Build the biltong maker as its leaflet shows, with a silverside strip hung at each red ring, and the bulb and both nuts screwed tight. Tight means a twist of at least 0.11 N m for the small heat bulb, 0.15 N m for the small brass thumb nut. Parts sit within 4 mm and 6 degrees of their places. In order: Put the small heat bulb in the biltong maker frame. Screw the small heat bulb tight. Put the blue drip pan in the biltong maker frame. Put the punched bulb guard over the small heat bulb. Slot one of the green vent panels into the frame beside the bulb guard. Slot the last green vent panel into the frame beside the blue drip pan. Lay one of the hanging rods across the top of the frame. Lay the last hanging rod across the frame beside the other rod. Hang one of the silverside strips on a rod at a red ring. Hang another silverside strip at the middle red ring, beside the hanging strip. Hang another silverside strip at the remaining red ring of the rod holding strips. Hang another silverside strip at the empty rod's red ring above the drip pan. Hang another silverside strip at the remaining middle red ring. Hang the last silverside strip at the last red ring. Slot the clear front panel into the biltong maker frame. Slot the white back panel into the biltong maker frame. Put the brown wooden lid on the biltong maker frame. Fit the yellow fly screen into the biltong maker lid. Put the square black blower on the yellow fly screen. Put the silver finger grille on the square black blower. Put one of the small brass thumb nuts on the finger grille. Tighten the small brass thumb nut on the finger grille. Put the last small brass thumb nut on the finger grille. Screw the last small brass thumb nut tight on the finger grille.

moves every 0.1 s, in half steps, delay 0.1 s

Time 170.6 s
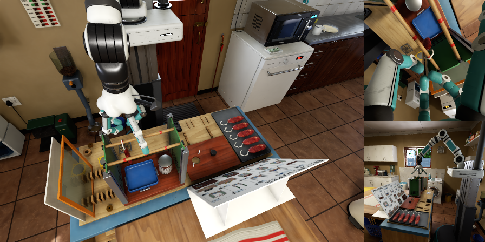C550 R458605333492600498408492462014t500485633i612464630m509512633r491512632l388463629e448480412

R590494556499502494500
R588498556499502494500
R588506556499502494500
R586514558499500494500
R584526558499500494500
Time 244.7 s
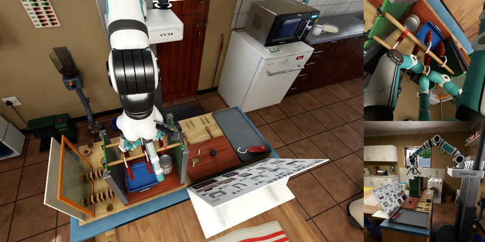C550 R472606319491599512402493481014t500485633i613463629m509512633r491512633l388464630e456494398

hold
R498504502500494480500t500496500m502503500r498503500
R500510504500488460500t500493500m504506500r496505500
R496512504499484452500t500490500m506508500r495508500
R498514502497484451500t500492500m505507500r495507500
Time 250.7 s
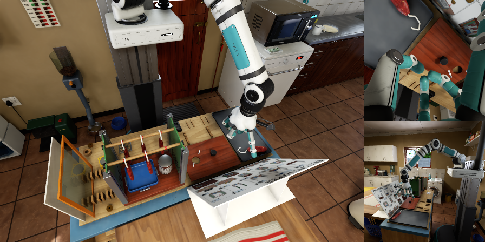C550 R560651361499600506401500488013t500486632i612464630m508511632r491512632l389464631e501519408

R576558539
R568552536
R557542531
R542530521500502498500
R526520515
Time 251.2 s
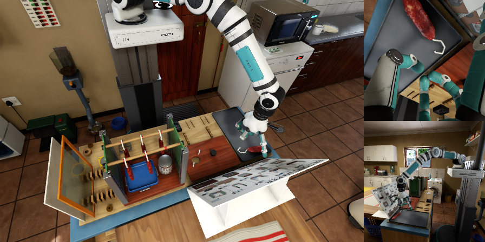C550 R579665370499600507401500489014t500485633i613464629m509512633r491512633l387463629e512539413

R511510509
R502502504
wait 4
R496496500
hold
R496496500
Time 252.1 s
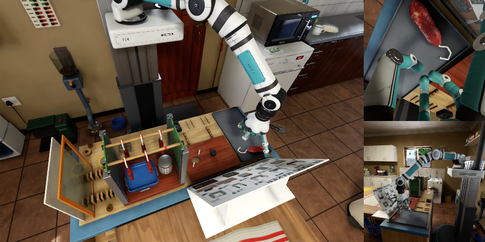C550 R581667371499600507401500489014t500485633i613464629m509512633r491512633l387463629e513544414

hold
hold
R496526534498502500500
R495554562498506500500
R493566560
R496560536
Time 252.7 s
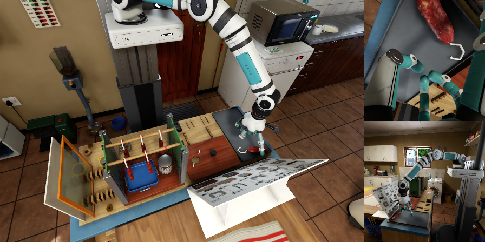C550 R581675379499600506400500492014t500485633i613464629m509512633r491512633l387463629e515545416

R494550517500502500500
R497534508
R496516516
R495502528i499500501
R494496534i499500501
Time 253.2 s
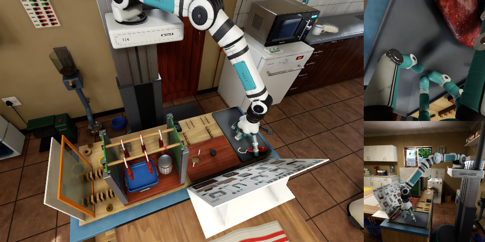C550 R581685384499600506400500493014t500485633i614464628m509512633r491512633l387463629e516553418

R494498532
R496498520
R497494506
R498482500
R496466498
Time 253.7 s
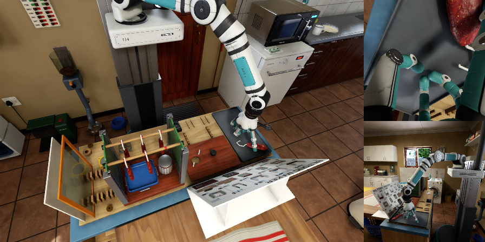C550 R580684389499600506400500493014t500485633i613464629m509512633r491512633l387463629e518549420

R496450498
R496444500
R498462500
hold
R498498502
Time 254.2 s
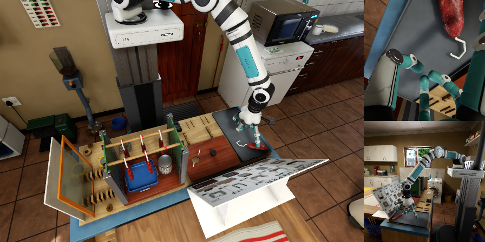C550 R580674388499600506400500493014t500485633i613464629m509512633r491512633l387463629e517540420

hold
R496496498
R491494473494510499500
R486494446488522501500
R483492434486526500500
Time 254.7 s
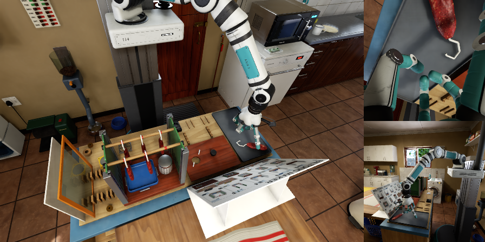C550 R580674384500600503400500498014t500485633i613464629m509512633r491512633l387463629e516540420

R483494434488526501500
R488494448490520499500
R490494467492514499500
R494494483494506499500
hold
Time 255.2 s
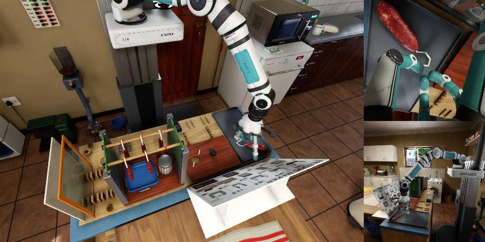C550 R577673370499600495401500516014t500485633i613464629m509512633r491512633l387463629e514541415

hold
hold
hold
R487518507500504500500
R479538512500508500500
R479542512
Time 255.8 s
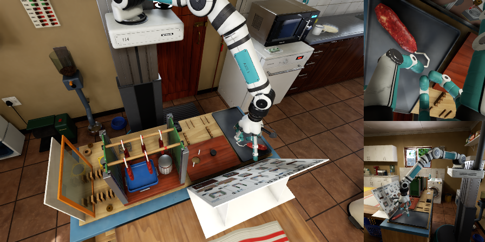C550 R576674370499600494402500517014t500485633i613464629m509512633r491512633l387463629e514542415

R483534506
R487526505
R490518503
R494514501502500500500
R498510502504500498500
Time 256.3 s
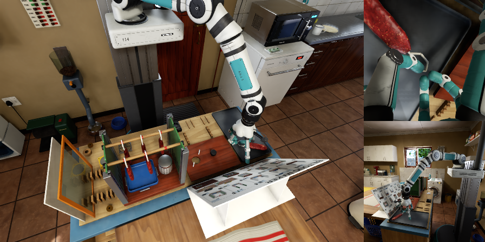C550 R572684372499600494402500520014t500485633i613464629m509512633r491512633l387463629e514547415

R498504502
R496500502
hold
hold
Rt500503500m498497500r502497500
R496498502t500505500m497496500r503496500
